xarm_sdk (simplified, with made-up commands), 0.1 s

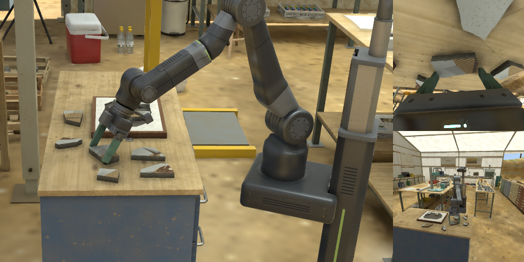R 544 368 933, 34 34 -87, -71 70 0, 94. Base. Camera -173 1927 1770, 24 -88 -41, -95 -29 6
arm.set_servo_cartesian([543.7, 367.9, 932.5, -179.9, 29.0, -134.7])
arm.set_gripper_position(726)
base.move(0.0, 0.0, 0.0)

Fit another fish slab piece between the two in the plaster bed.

arm.set_servo_cartesian([543.5, 367.0, 950.4, -180.0, 28.9, -134.6])
arm.set_gripper_position(638)
base.move(0.0, 0.1, 0.0)
